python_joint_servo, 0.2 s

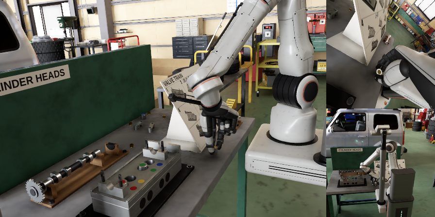R joints -55 4 133 -48 90 129, 295 173 44, 0 0 -100, 1 -100 0, 19, tips 21 46 177, 34 86 178, 9 87 177, -15 61 80, -31 60 72. Torso joints 459. Base. Camera -13 1051 476, 47 -83 -29, -88 -48 -6
arm.servo_j([-0.966, 0.071, 2.323, -0.834, 1.570, 2.259])
arm.gripper.move(0.019)
arm.move_thumb(0.021, 0.046, 0.177)
arm.move_index(0.034, 0.086, 0.178)
arm.move_middle(0.009, 0.087, 0.177)
arm.move_ring(-0.015, 0.061, 0.080)
arm.move_little(-0.031, 0.060, 0.072)
torso.move(0.459)
base.move(0.000, 0.000, 0.000)

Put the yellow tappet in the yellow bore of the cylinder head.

arm.servo_j([-1.056, 0.084, 2.238, -0.893, 1.688, 2.171])
arm.gripper.move(0.004)
arm.move_thumb(0.023, 0.057, 0.175)
arm.move_index(0.033, 0.079, 0.176)
arm.move_middle(0.009, 0.084, 0.176)
arm.move_ring(-0.015, 0.061, 0.079)
arm.move_little(-0.031, 0.059, 0.072)
